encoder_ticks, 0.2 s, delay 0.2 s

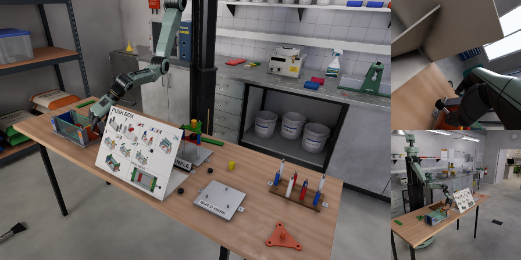R joints -44 28 68 -30 -61 9, 641 401 121, 26 -32 -91, 84 55 4, 36, tips 19 19 151, 19 96 153, 8 52 89, -13 49 80. Torso joints 822. Base. Camera 632 1605 734, -35 -80 -49, -92 39 2
1549,2364,2825,1706,1353,2154,36,19,19,151,19,96,153,8,52,89,-13,49,80,822,0,0,2048

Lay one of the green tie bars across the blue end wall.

1549,2364,2825,1706,1353,2154,82,19,-13,147,19,125,149,8,52,89,-13,49,80,822,0,0,2048
